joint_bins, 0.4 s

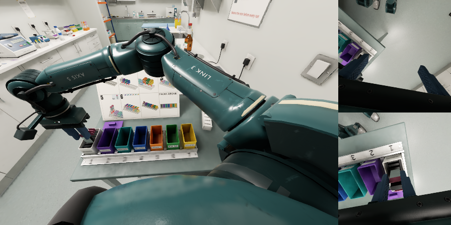R joints 104 -4 -107 70 -71 79 -79, 469 85 118, 0 0 -100, 51 86 0, 25. L joints -24 130 47 119 129 -86 52, 345 233 282, 0 0 -100, 0 100 0, 110. Torso joints 447. Base. Head -34 45. Camera 97 -46 468, 59 -40 -70, -57 -82 0

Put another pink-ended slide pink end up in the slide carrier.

121 127 124 128 123 122 129 52 128 128 128 128 128 128 128 255 128 128 128 128 128 128
